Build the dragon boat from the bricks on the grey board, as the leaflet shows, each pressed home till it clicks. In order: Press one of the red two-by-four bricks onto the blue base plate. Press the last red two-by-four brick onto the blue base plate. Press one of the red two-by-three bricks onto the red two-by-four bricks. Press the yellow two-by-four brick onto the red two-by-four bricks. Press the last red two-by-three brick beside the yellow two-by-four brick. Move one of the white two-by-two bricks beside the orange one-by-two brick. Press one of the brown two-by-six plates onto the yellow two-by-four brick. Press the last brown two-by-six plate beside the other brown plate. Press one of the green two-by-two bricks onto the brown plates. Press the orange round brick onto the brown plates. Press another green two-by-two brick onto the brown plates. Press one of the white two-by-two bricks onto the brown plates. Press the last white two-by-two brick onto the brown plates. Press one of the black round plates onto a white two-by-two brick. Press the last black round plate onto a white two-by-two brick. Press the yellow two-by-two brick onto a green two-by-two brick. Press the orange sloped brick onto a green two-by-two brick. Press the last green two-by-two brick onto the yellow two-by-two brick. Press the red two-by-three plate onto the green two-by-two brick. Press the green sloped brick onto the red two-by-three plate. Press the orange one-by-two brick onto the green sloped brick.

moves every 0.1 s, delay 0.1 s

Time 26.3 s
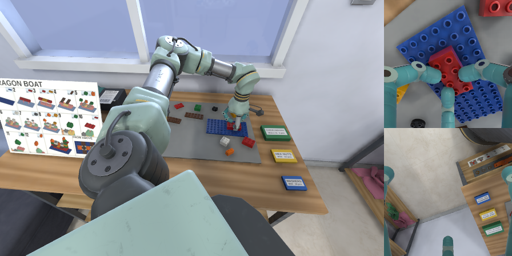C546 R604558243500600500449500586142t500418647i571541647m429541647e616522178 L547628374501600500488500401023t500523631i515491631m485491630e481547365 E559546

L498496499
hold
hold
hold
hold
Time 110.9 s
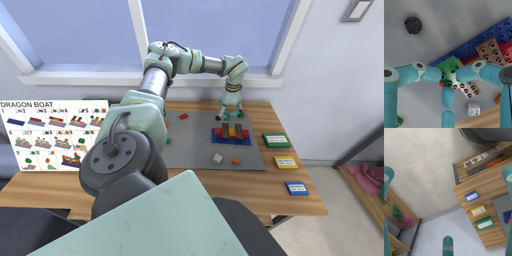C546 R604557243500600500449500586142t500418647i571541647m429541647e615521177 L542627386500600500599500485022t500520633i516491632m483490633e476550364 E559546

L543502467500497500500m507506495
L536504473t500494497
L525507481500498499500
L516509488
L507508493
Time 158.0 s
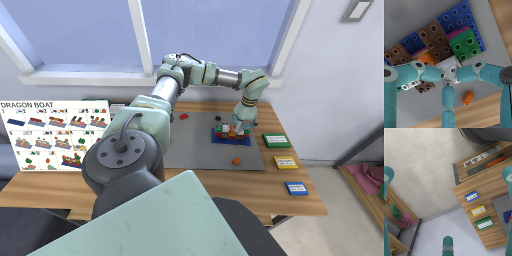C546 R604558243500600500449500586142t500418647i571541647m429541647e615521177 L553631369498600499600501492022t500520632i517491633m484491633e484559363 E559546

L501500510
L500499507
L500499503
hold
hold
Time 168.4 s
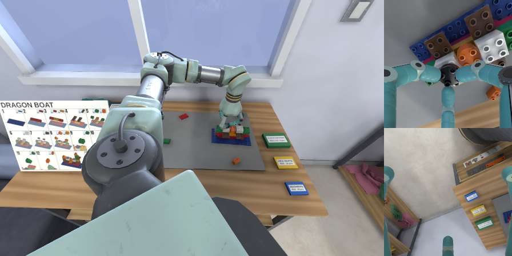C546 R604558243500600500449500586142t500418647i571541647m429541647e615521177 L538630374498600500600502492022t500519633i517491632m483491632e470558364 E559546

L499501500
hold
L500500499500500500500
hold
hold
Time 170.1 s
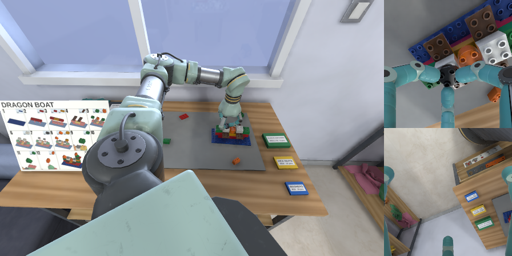C546 R604558243500600500449500586142t500418647i571541647m429541647e615521177 L538632375499600500600501491023t500519632i517490632m483490632e470559364 E559546

L499510499
hold
hold
L499506499
L499503499
L499500499
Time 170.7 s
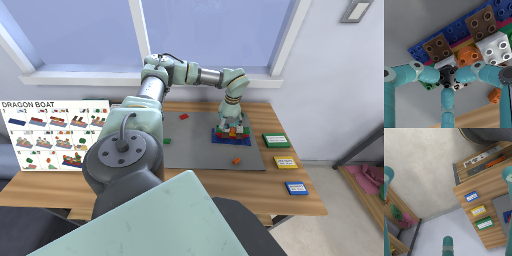C546 R604558243500600500449500586142t500418647i571541647m429541647e615521178 L538632375499600500600501491023t500519631i517490631m483490631e471559365 E559546

L499498499
L499498499
L499498499
hold
hold
L500498499t500498498i496502498m504502498
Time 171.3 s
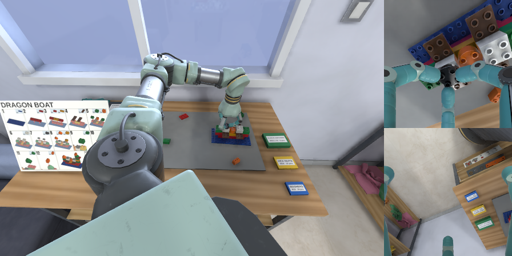C546 R604558243500600500449500586142t500418647i571541647m429541647e615521177 L538632374499600499600501491022t500519632i517490632m483490632e470559364 E559546

L500497499t500500499i499500500m501500500
Lt500502500i501499500m499499500
L499495499t500503500i503498500m497498500
L498490498t500504500i504498500m496498500
L494484498t500505500i504498500m496498500
L485484496
L473487495500501500500i502499501m498499501
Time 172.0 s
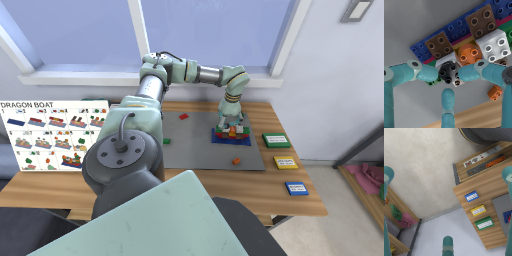C546 R604558243500600500449500586142t500418647i571541647m429541647e615521177 L537629374499600500600501491032t500524632i521488632m479488632e467557364 E559546

L458492493500503500500
L447496492500505500500
L438500491500506500500
L434502491500506500500
L433503490500506500500
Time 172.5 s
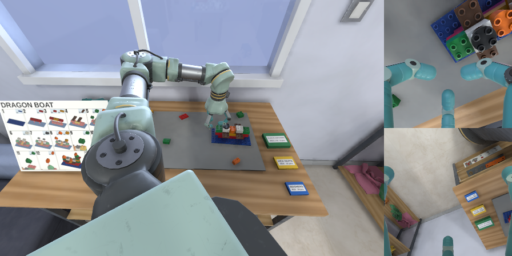C546 R604558243500600500449500586142t500418647i571541647m429541647e615521177 L520627372499600500599501486034t500526632i522488633m478488633e451556361 E559546

L433504490500507500500
L433505490500507500500
Re500501501 L433507490500507500500e444498468
L433508490500507500500e447499465
L433509490500506500500e450499462
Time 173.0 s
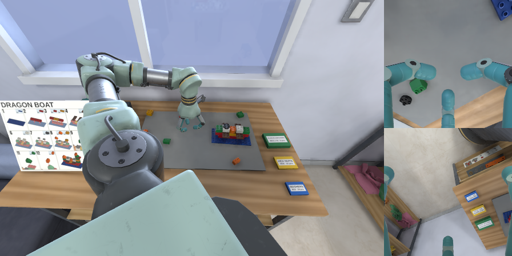C546 R604558243500600500449500586142t500418647i571541647m429541647e615521177 L491629368500600500597501477034t500526632i522488633m478488633e425554350 E559546

L433510490500506500500e453496460
L434511490500506500500e457495459
L436512491500507500500
L440512491500506500500
L450513492500506500500
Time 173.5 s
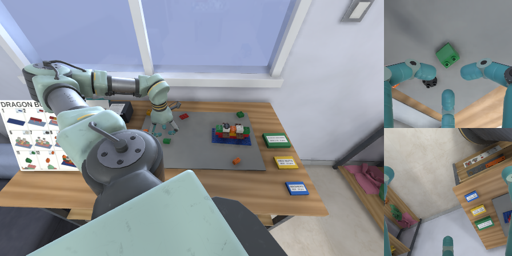C546 R604557243500600500449500586142t500418647i571541647m429541647e615521177 L464634365500600500594500467034t500526632i522488633m478488633e405552333 E559546

L461515494500504500500e484500478
L475522496500504500500
L486528498
L494528499
L498522499
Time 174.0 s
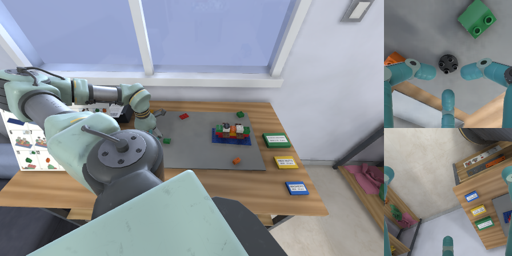C546 R604557243500600500449500586142t500418647i571541647m429541647e615521177 L448644363500600500592500461034t500526632i522488633m478488633e399553324 E559546

L500513499
hold
hold
hold
hold
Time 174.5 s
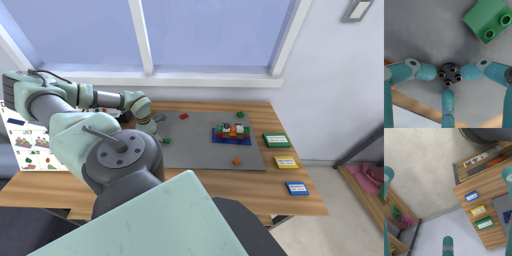C546 R604557243500600500449500586142t500418647i571541647m429541647e615521177 L447649363500600500592500461034t500526632i522488633m478488633e399554325 E559546

Lt500495501i496502500m504502500
Lt500494501m505502500
Li495502500m505502500
Lt500496500i495503500m505503500
Lt500497500i496503500m504503500
Lt500499500i498501500m504503500
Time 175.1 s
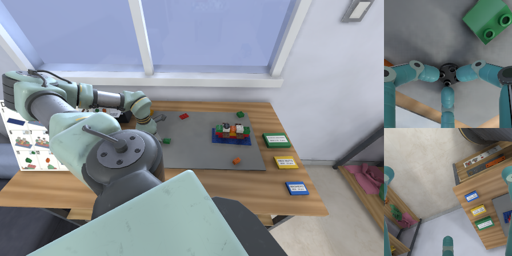C546 R604557243500600500449500586142t500418647i571541647m429541647e615521177 L447649363500600500592500461022t500520633i517490633m484490633e399554325 E559546

Lt500500498i498501498m502501498
Lt500498497i495503496m505503496
Lt500495496i492504495m507504495
Lm507504495
L499497499
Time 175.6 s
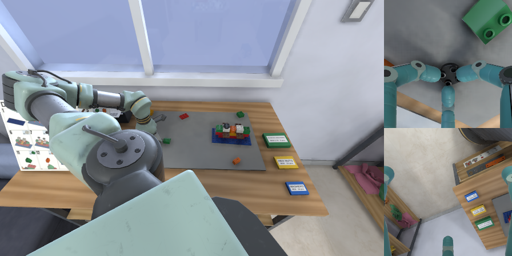C546 R604557243500600500449500586142t500418647i571541647m429541647e615521177 L447649363500600500592500461022t500520633i517491633m484491633e399554325 E559546

L500489499i492504495
L500480499e498496496
L505473499e498495496
L511472500
L525475501500499500500
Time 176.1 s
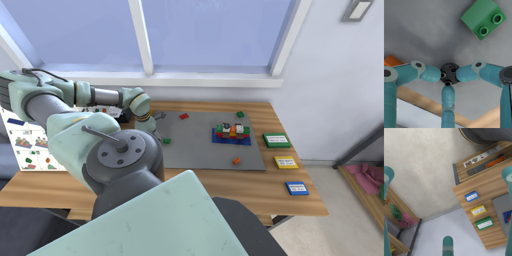C546 R604557243500600500449500586142t500418647i571541647m429541647e615521177 L448644363500600500592500461022t500520633i517491633m484491633e398552324 E559546

L537480502500497500500
L550483504500496500500
L557483504500495500500e532507538
L562483505500495500500e538508541
L563483504500494500500e542508541
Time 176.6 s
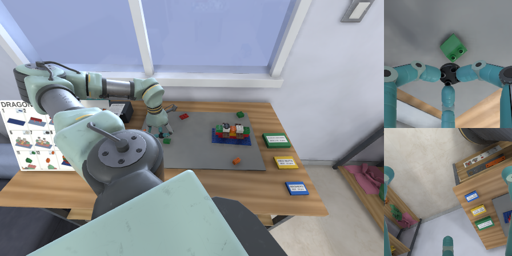C546 R604558243500600500449500586142t500418647i571541647m429541647e615521177 L464636364500600500593500464022t500520633i517491633m484491633e405552333 E559546

L564484504500494500500
L563484504500494500500
L564485505500495500500
L564486505500495500500
L564487504500495500500
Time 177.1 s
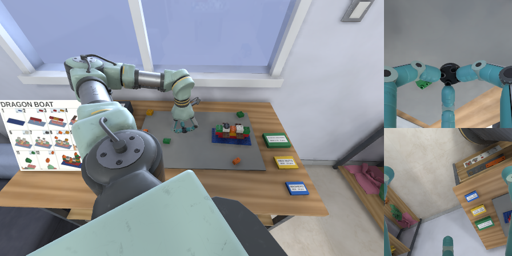C546 R604557243500600500449500586142t500418647i571541647m429541647e615521177 L491629367500600500596500473022t500520633i517491633m484491633e424554350 E559546

L564487504501494499500
L564488504501494499500e561499524
L564489504501494499500e564497520
L564492505500495500500
L564495505500495500500
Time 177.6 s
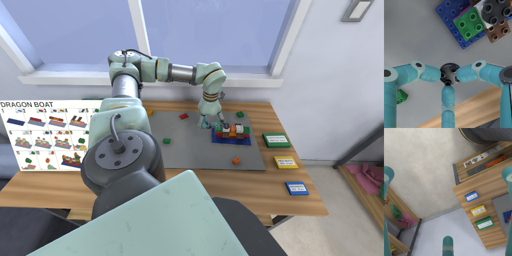C546 R604557243500600500449500586142t500418647i571541647m429541647e615521177 L518625369500600500598500481022t500520633i517491633m484491633e449555361 E559546

L563498505500495500500
L561500503501495500500
L553501503501495499500
L544502502501496499500
L531506502
